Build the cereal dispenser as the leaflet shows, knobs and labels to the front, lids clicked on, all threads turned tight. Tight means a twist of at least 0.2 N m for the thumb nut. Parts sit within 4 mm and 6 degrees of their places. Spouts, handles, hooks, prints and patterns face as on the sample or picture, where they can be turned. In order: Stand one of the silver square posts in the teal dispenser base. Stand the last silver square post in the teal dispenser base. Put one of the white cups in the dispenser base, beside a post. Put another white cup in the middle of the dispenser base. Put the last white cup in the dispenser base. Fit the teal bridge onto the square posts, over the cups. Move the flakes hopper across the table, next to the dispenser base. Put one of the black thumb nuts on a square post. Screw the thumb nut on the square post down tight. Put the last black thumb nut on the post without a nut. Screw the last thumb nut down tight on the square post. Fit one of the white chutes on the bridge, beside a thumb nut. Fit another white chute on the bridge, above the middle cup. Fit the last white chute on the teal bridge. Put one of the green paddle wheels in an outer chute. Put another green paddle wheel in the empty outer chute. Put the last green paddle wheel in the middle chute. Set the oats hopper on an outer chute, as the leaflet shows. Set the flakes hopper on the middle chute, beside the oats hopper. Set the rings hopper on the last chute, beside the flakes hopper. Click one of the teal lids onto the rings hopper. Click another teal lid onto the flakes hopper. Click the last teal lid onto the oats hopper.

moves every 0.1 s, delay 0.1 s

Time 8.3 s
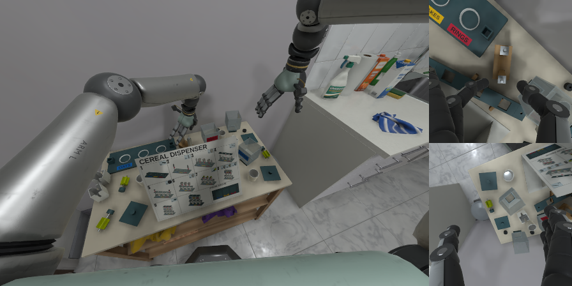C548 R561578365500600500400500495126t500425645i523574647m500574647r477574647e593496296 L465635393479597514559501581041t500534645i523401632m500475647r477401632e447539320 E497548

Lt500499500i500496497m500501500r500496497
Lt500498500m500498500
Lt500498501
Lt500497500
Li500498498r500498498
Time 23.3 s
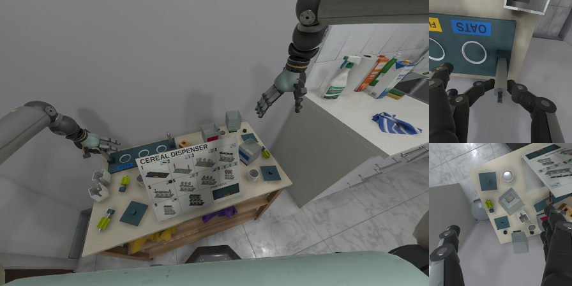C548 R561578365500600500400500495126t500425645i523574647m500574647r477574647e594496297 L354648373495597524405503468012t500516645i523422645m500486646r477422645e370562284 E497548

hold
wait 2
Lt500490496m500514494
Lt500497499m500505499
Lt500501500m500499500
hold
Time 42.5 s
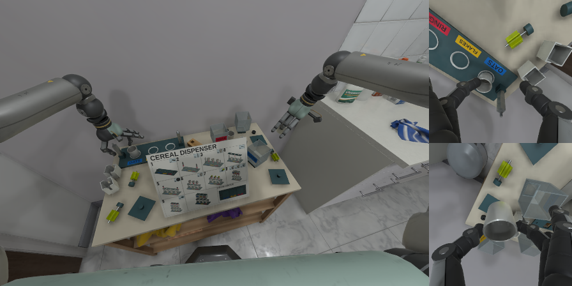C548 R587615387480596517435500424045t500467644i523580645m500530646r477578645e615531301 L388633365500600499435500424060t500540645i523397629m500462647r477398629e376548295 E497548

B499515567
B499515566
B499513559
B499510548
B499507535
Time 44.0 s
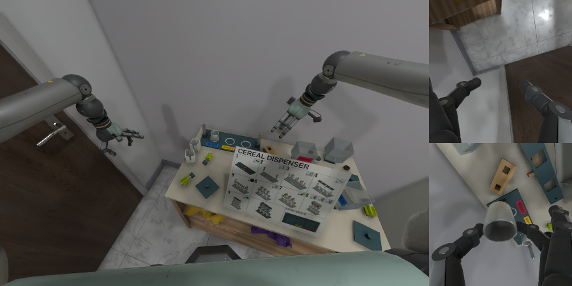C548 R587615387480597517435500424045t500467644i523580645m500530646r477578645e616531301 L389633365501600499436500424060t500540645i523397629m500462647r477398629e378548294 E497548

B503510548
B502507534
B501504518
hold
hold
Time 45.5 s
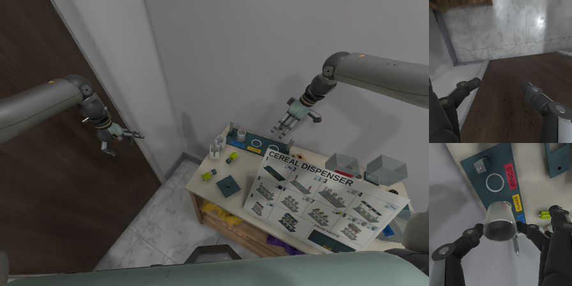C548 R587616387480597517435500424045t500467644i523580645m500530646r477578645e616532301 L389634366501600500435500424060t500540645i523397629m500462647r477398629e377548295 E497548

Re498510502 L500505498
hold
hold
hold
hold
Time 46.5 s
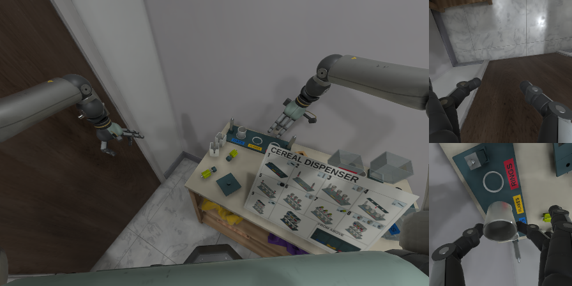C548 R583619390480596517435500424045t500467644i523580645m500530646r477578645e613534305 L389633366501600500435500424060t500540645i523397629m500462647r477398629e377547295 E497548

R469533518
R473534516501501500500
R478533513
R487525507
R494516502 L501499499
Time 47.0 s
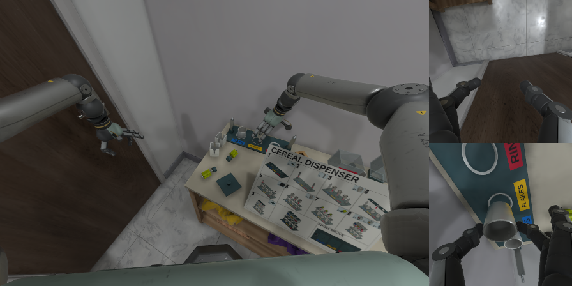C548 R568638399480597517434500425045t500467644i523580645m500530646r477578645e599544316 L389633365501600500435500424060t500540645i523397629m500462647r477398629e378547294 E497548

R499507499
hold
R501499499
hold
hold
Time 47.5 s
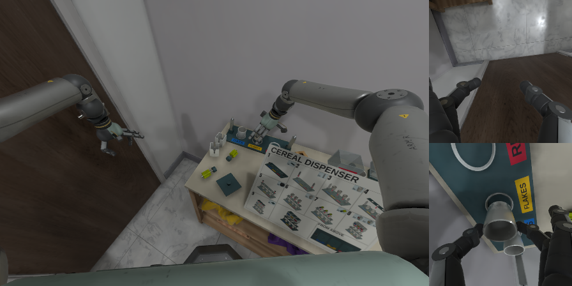C548 R567642400480596517434500425045t500467644i523580645m500530646r477578645e597547317 L389633366501600500435500424060t500540645i523397629m500462647r477398629e377547295 E497548

hold
hold
R501499497
hold
hold
hold
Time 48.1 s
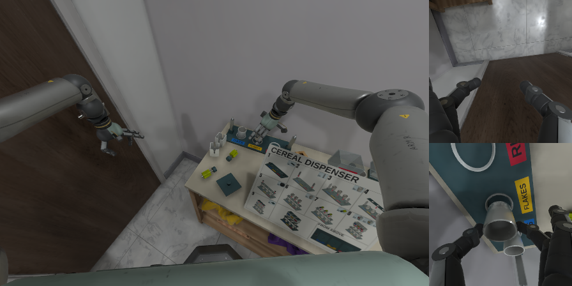C548 R567642400480596517434500425045t500467644i523580645m500530646r477578645e597547317 L389633366501600500435500424060t500540645i523397629m500462647r477398629e378547295 E497548

R500504499498500500500
R501508500497500499500
R501511500
R500510500
R501506498
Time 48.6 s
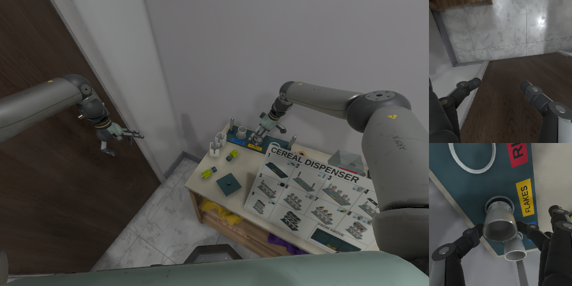C548 R567645400481597515434498425045t500467644i523580645m500530646r477578645e594549318 L389633366501600500435500424060t500540645i523397629m500462647r477398629e378547295 E497548

hold
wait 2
Rt500509499m500486497
Rt500503500m500495499
Rt500499500m500501500
hold
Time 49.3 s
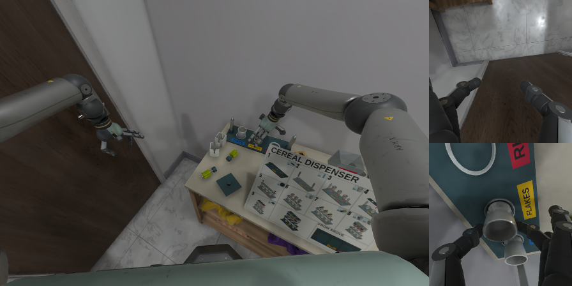C548 R567647400481597515434498425046t500466645i523580645m500530646r477578645e594550319 L389633366501600500435500424060t500540645i523397629m500462647r477398629e378547295 E497548

Rt500499500m500501500
hold
Rt500497500m500502500
Rt500493500i500508496m500507500r500508496
Rt500494500i500513492r500514492
Rt500497500i500512493m500504500r500517489
R500498499i500514490r500516489
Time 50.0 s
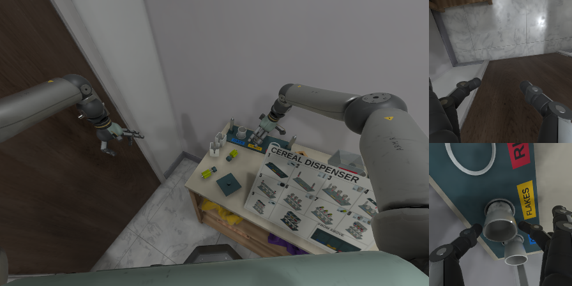C548 R567647400481597515434498425058t500461645i523586642m500537646r477584642e594550319 L389633366501600500435500424060t500540645i523397629m500462647r477398629e378547295 E497548

R500492499r500512491
R501483498500501500500
R504469496499504501500i500505496r500504497e502482498
R508457494497509501500t500498500m500502500e505476496 Le502502504
R517453490496516501500t500497500i500503497m500503500e511476492
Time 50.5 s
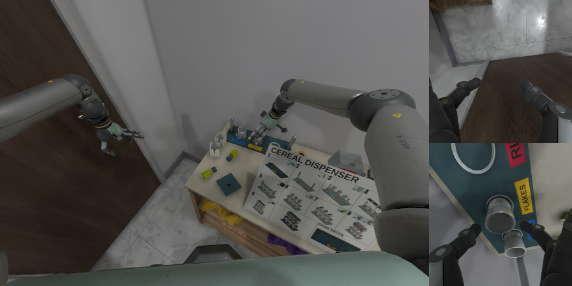C548 R568641400481597515432498426060t500460645i523600632m500538646r477602630e596547317 L389634365501600499436500424060t500540645i523397629m500462647r477398629e378548295 E497548

R527458484494522501500m500503500
R535464481494525502500i500503497r500501499
R542476476493527502500
R547486475493529501500r500502498
R549493474494529501500
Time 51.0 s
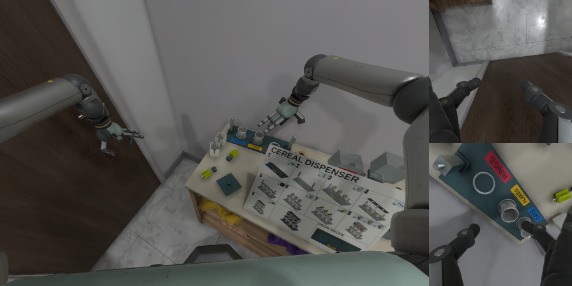C548 R583620391484598512409490460065t500458645i523600632m500541646r477601631e607536309 L389633366501600500435500424060t500540645i523397629m500462647r477398629e378548295 E497548

R549499473494528501500
R549503473494528501500e520500482
R548505474495527500500e517497483
R548504474495527500500
R547504473495527500500
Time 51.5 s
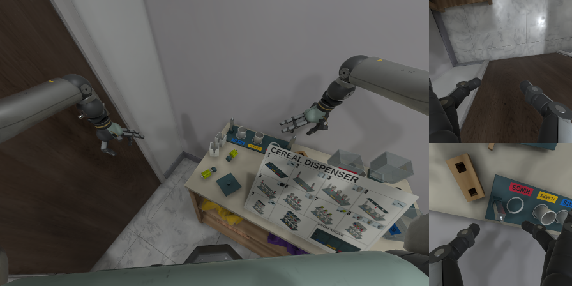C548 R610620378488599510402486514065t500458645i523600631m500541646r477601631e621536297 L389633366501600500435500424060t500540645i523397629m500462647r477398629e377548295 E497548

R548503472495527500500
R547501472496527500500
R547499471496528499500
R546497470496527499500
R547496469496527499500
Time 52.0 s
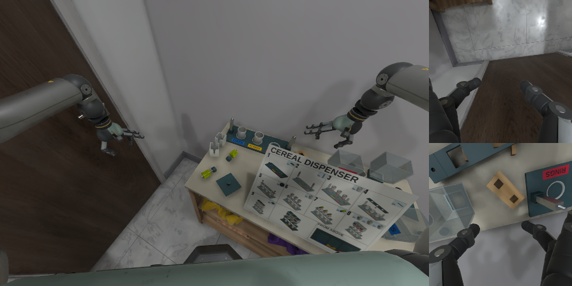C548 R635622363491599507422489561065t500458645i523600631m500541646r477601631e630539286 L389633366501600500435500424060t500540645i523397629m500462647r477398629e377548295 E497548

R546494469496527499500e507497486
R545493469497528499500e505491489
R544495469497529498500e504494492
R543501470497531498500e503500495
R539516474497533498500e502509499
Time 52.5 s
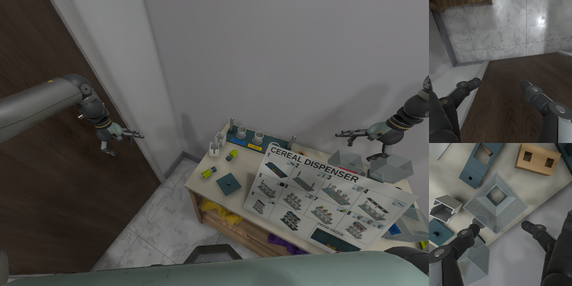C548 R661619346495600504464495593065t500458645i523600631m500541646r477601631e635538277 L389633366501600500435500424060t500540645i523397629m500462647r477398629e377548295 E497548

R532531481497532498500
R520541491498527498500
R509543498498521497500
R501534502499514498500
R498521502500508499500
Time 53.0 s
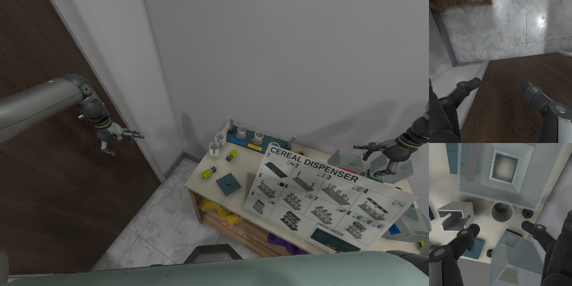C548 R675636338499600500517500599065t500458645i523600631m500541646r477601631e634546280 L389633366501600500435500424060t500540645i523397629m500462647r477398629e377548295 E497548

R498509500
hold
hold
hold
hold
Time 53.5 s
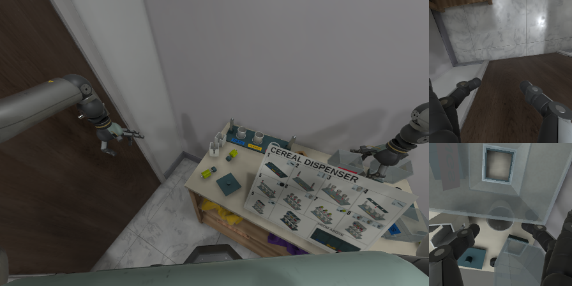C548 R675642339499600500524500597065t500458645i523600631m500541646r477601631e634549281 L389633366501600500435500424060t500540645i523397629m500462647r477398629e377548295 E497548

hold
R498498499
hold
R498498499
hold
R499498499
hold
R499500499
R499504499
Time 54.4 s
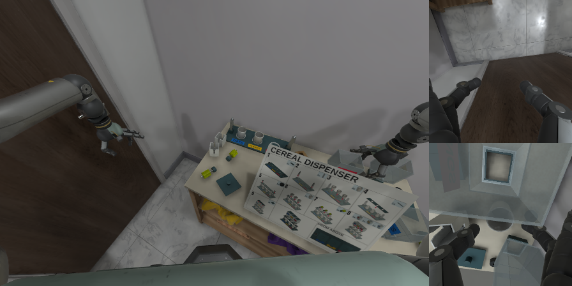C548 R675642339499600500524500597065t500458645i523600631m500541646r477601631e634549281 L389633366501600500435500424060t500540645i523397629m500462647r477398629e377548295 E497548

R499509499t500504500i500502498m500496500r500502498
R499514499t500505500m500495500
R499515499m500495500
R499512499501499500500t500505500m500495500
R499506499t500505500i500503497m500495500
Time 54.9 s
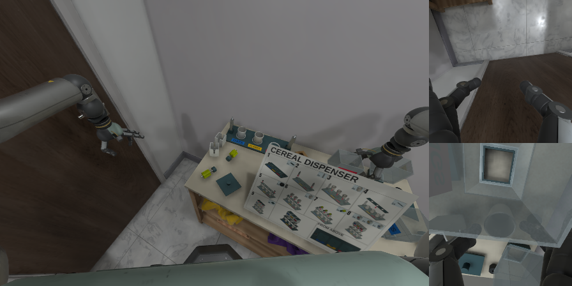C548 R675648339499600499524501597058t500461645i523600632m500537646r477600631e633552282 L389633366501600500435500424060t500540645i523397629m500462647r477398629e377548295 E497548

Rt500505500m500495500
R499499499t500505500m500495500
Rt500505500m500495500
Rt500501500m500497500
Rt500506499i500502498m500491498r500500499
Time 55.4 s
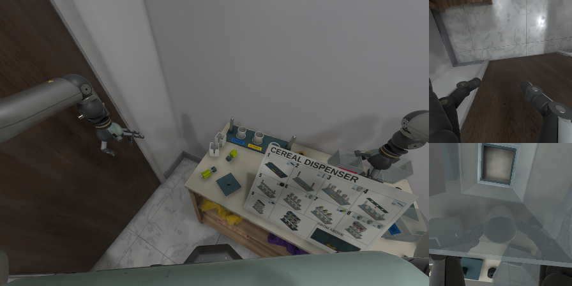C548 R675650339499600500523500597047t500466645i523599632m500532647r477600631e633552282 L389633366501600500436500424060t500540645i523397629m500462647r477398629e377548295 E497548

Rt500510498i500498501m500484496r500497502
R499495498t500512497i500495504m500482495r500494505
R499488498t500513497i500495504m500481495r500495504
R501476498500497499500i500496503r500496503
R502462495500491499500i500497502r500496502
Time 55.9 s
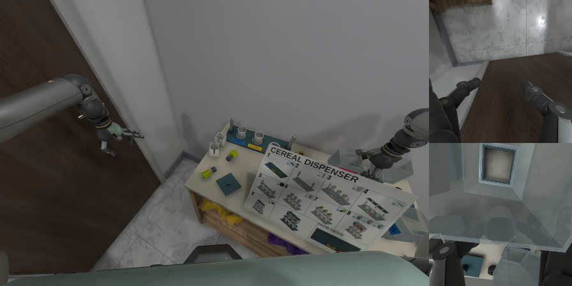C548 R675647339500600500522500597045t500467645i523592638m500530646r477593637e634552281 L389633366501600500435500424060t500540645i523397629m500462647r477398629e377548295 E497548

R502452494500485500500r500497502
R501448496500482501500
R496447502500479500500i500498501r500495503
R487451510499477500500i500498501r500496502
R477462519499477500500i500497502
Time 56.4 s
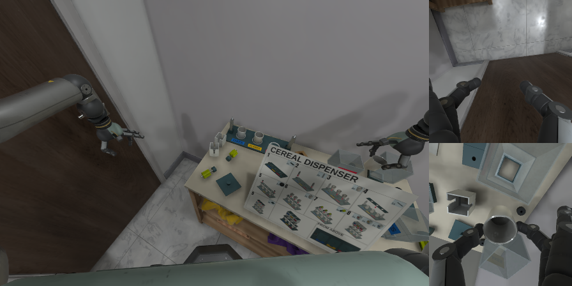C548 R675622339500600501491499600045t500467645i523588640m500530646r477588641e635542278 L389633366501600500436500424060t500540645i523397629m500462647r477398629e377548295 E497548

R467475528500479499500i500496502r500497502e484477521
R459487531500480500500r500495502e484485521
R457491530500480500500e484490521
R456494529500480500500i500497501r500498501e482491523
R455494529500480500500i500497501r500496501e480493524
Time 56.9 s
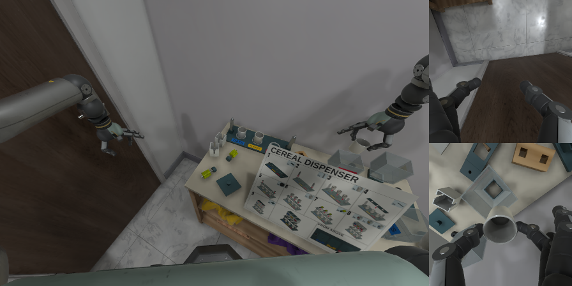C548 R656611355500600500453500588045t500467645i523584643m500530646r477581644e628531286 L389633366501600500435500424060t500540645i523397629m500462647r477398629e377548295 E497548

R454493529500480500500i500497502e478494525
R455494528500481500500i500496502e476495526
R455494528500481500500e473495526
R455495528500481501500i500499500e470496526
R455496528500480501500i500499500
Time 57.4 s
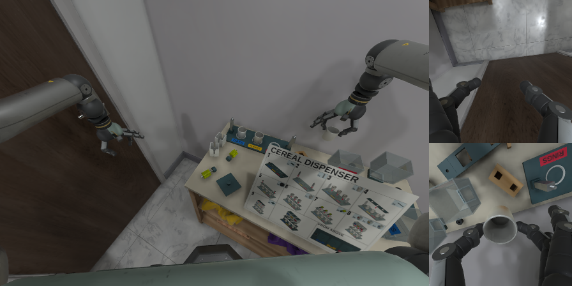C548 R632609371500600500424500564045t500467645i523578645m500530646r477577645e617527298 L389633366501600500435500424060t500540645i523397629m500462647r477398629e377548295 E497548

R455498527500479500500
R454502526501477500500
R454507524501477501500
R456515521500475500500
R458525517500473500500
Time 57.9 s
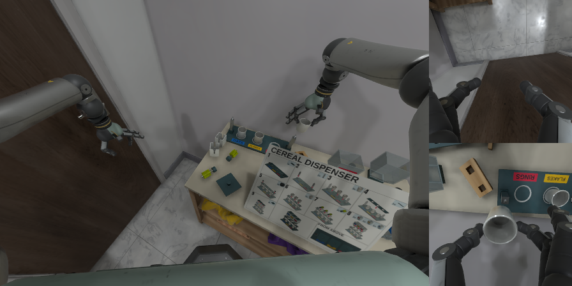C548 R607611387500600500404500528045t500467645i523578645m500530646r477577645e601527311 L389633366501600500435500424060t500540645i523397629m500462647r477398629e377548295 E497548

R464533512501473500500
R471541505501474501500
R479545499500477501500e495529508
R487545495500480500500e500532506
R493538493501485500500e503528502
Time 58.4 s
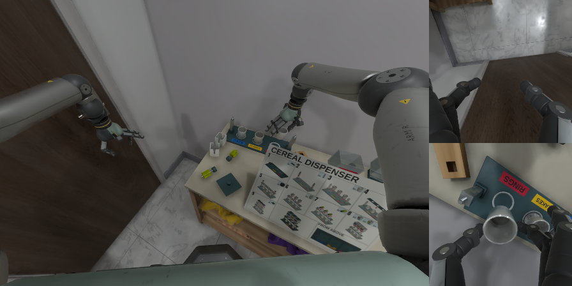C548 R591632391500600499402500480045t500467645i523578645m500530646r477577645e592537318 L389633366501600500435500424060t500540645i523397629m500462647r477398629e378548295 E497548

R497526493501491500500
R499514495500495500500
hold
R500500498
hold
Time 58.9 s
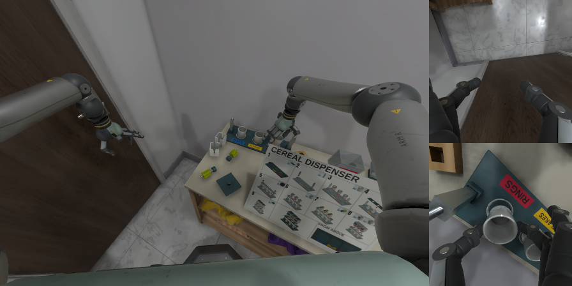C548 R590642389500600500405500468045t500467645i523578645m500530646r477577645e594544318 L389632366501600500436500424060t500540645i523397629m500462647r477398629e377547295 E497548

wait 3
R501499498
hold
R501499498
hold
hold
R500504498
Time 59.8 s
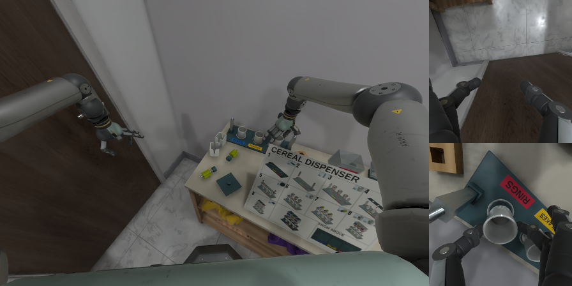C548 R590642389500600500405500468045t500467645i523578645m500530646r477577645e594544318 L389633366501600500435500424060t500540645i523397629m500462647r477398629e377547295 E497548

R500508498499500500500
R501510498
R501510499
R500506498
hold
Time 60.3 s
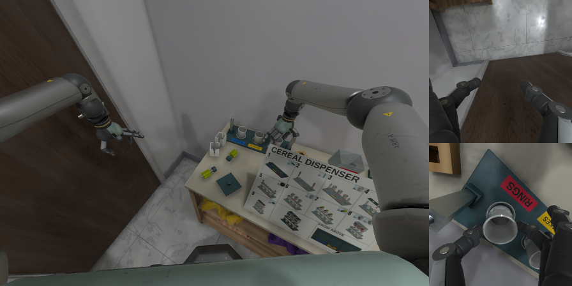C548 R590646389500600499405500468045t500467645i523578645m500530646r477577645e593547319 L389633366501600500435500424060t500540645i523397629m500462647r477398629e378547295 E497548

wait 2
Rt500510499m500484497
Rt500496504i500499501m500497502r500499501
Rt500477505i500498501m500518504r500498501
Rt500464502i500497501m500533503r500497502
Rt500463497i500497501m500539499
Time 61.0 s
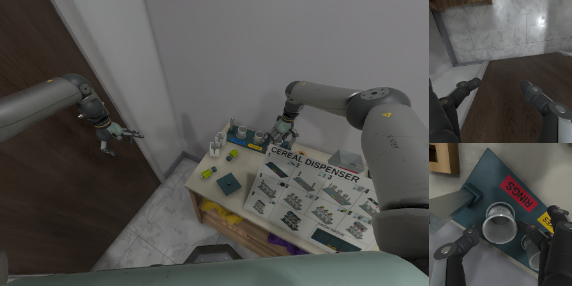C548 R590646389500600499405500468053t500462648i523577646m500533649r477577645e593547319 L389633366501600500435500424060t500540645i523397629m500462647r477398629e378547295 E497548

Rt500474495m500528496
Rt500486496m500515496
hold
Rt500496499
R500496498t500498499
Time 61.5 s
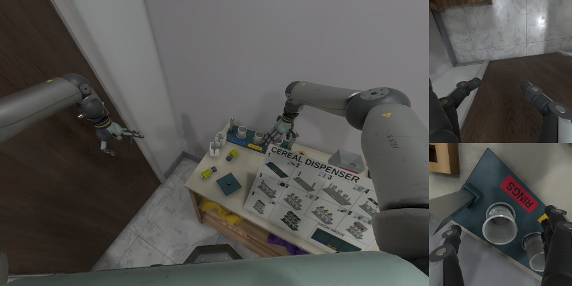C548 R590647389500600499405500468126t500426646i523574647m500573647r477574647e593547319 L389633366501600500435500424060t500540645i523397629m500462647r477398629e378547295 E497548

R500490499
R503483495500498500500
R509476487500496500500
R518477476500491500500t500504500i500496500m500497500r500496500
R527485467500483501500t500507500i500493500m500493500r500493500
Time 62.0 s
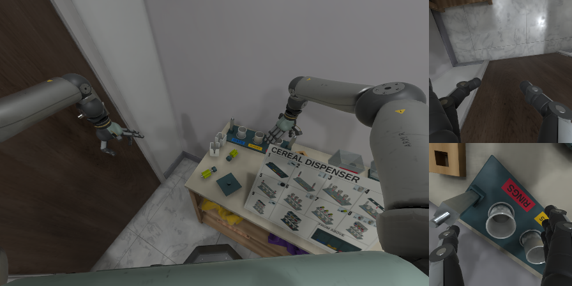C548 R592640387500600499406500465126t500424645i523574647m500573647r477574647e597543316 L389633365501600499435500424060t500540645i523397629m500462647r477398629e378547294 E497548

R530494460500477501500t500510500i500490500m500491500r500490500
R526500456500475501500t500511500i500490500m500490500r500490500
R518504453500475501500t500509500i500490500m500490500r500490500e539502466
R510508452500475500500t500508500i500489500m500489500r500490500e535507466
R505511452500475500500t500506500i500489500m500489500r500490500
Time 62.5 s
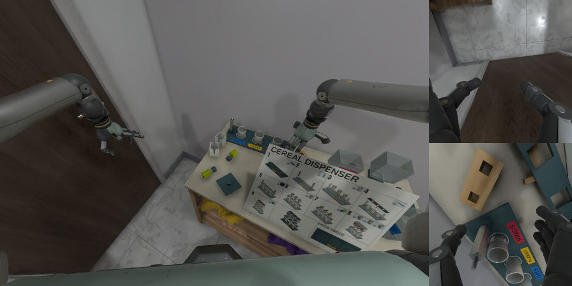C548 R604637366500600500428499431106t500437645i523561647m500560647r477561647e620537299 L389633366501600500435500424060t500540645i523397629m500462647r477398629e377547295 E497548

R502512451500476500500t500506500i500489500m500489500r500490500
R500513452500478500500t500507500i500489500m500489500r500490500e523514469
R500513456500480500500t500508500i500496500m500496500r500491500e521516469
R501511465500485501500t500508500i500496500m500496500r500496500e514511476
R501509478500491501500t500509500i500497500m500497500r500497500
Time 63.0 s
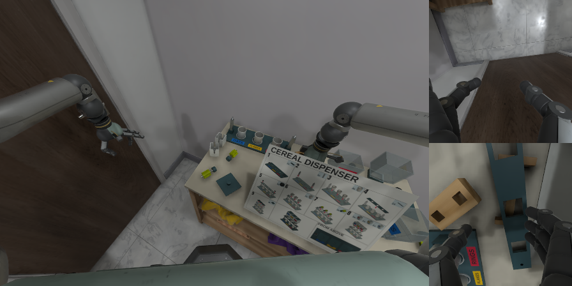C548 R606645341500600500464500407082t500446646i523546647m500545647r477546647e635543279 L389633366501600500435500424060t500540645i523397629m500462647r477398629e377548295 E497548

R500506488499496500500t500499500i500499500m500499500r500499500
R500503495t500503500i500496500m500496500r500496500
R500500498500500500500t500500499i500499500m500499500r500499500
Rt500505500
Rt500503500i500499500m500499500r500499500
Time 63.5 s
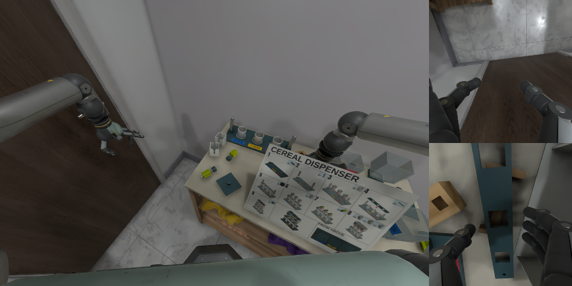C548 R606647335500600500472500404073t500451645i523542647m500542647r477542647e637545275 L389633366501600499435500424060t500540645i523397629m500462647r477398629e378547295 E497548

R500501499t500501500i500500499m500500499r500500499
R500504500
R500509500t500507499i500496499m500496499r500496499e499506504
R500514501t500501499i500498500m500499500r500499500e498511506
R500516500t500503500i500495501m500496501r500496501e498510506
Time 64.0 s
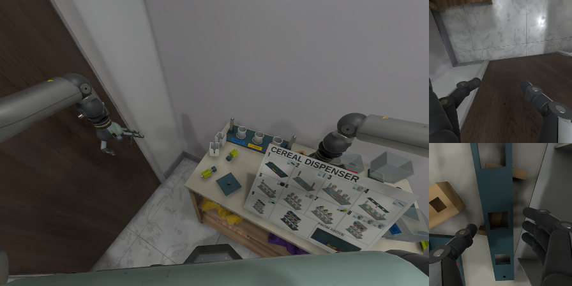C548 R606650335500600500472500404069t500454645i523542646m500541646r477541646e637546275 L389632366501600500435500424060t500540645i523397629m500462647r477398629e378547295 E497548

R500512500t500505500i500495501m500495501r500495501
R500506500m500495500r500495500
R499502500t500505500i500495500m500495500r500495500
Rt500505500i500495500m500495500r500495500
Rt500505500i500495500m500495500r500495500
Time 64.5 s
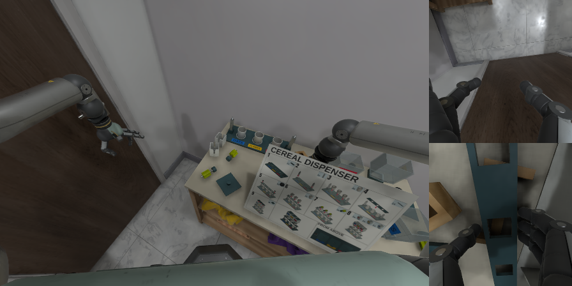C548 R606656335499600500472500404057t500460645i523535647m500535647r477535647e636549277 L389633366501600500435500424060t500540645i523397629m500462647r477398629e378548295 E497548

Rt500505500i500495500m500495500r500495500
Rt500505500i500495500m500495500r500495500
Rt500505499i500497499m500497499r500497499
Rt500516496i500493498m500493498r500493498
Rt500526493i500488497m500488497r500488497
Rt500528492i500486497m500486497r500486497
R499498500t500528492i500485497m500485497r500485497
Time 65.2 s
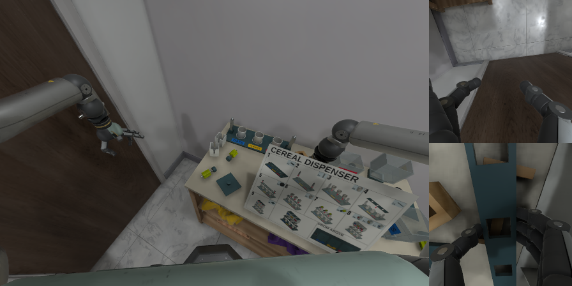C548 R606656335499600500472500404048t500465645i523530646m500530646r477531646e636550277 L389633366501600500436500424060t500540645i523397629m500462647r477398629e377548295 E497548

hold
hold
R500499499i500485496
R500498499
R500492499
R498485500
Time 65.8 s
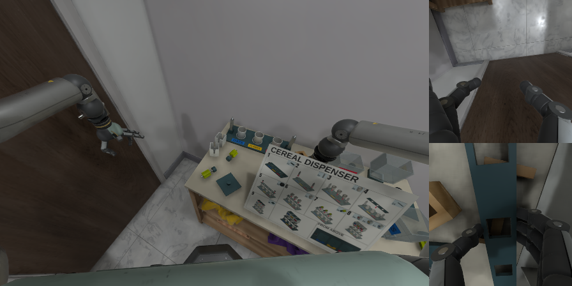C548 R606655336500600500472500404047t500465645i523530647m500530647r477530647e636549277 L389633366501600500435500424060t500540645i523397629m500462647r477398629e377548295 E497548

R492478503
R484475508500502500500
R471477517500503500500
R462482523500503500500
R458484527500503500500
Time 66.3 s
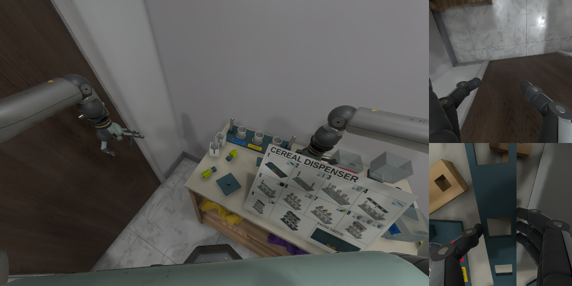C548 R597645342499600500469500405047t500465645i523530647m500530647r477530647e634546281 L389633366501600500436500424060t500540645i523397629m500462647r477398629e377548295 E497548

R458484528e469488540
R460482529500503500500
R463481532500503500500
R467481535500503500500e461483534
R471480539501503500500e458482532
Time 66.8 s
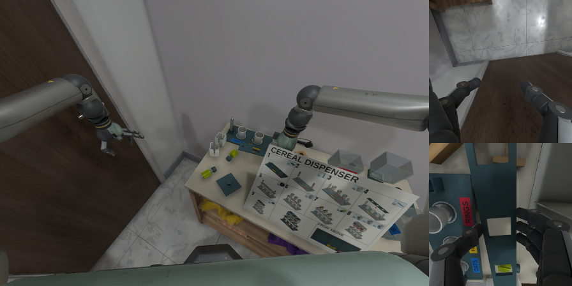C548 R575636358499600500464499407047t500465645i523530647m500530647r477530647e619541300 L389633366501600500435500424060t500540645i523397629m500462647r477398629e378548295 E497548

R479478542501503500500e459488528
R486478544500503500500e458493526
R492479546500503500500e454495525
R495481547501503500500
R498487545501503500500
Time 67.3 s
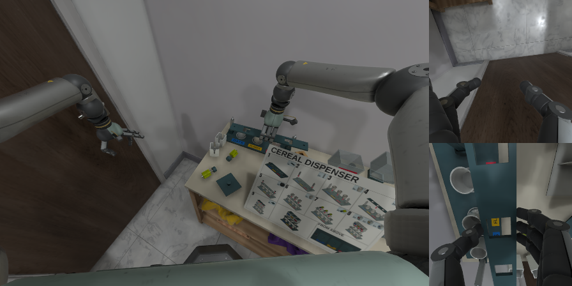C548 R567625382499600499459499409047t500465645i523530647m500530647r477530647e597534315 L389633366501600500435500424060t500540645i523397629m500462647r477398629e378548295 E497548

R499492542e434507522
R500497533501502499500e439513517
R501498522e456515510
R502500508e476513505
R503499501501500500500e490507502
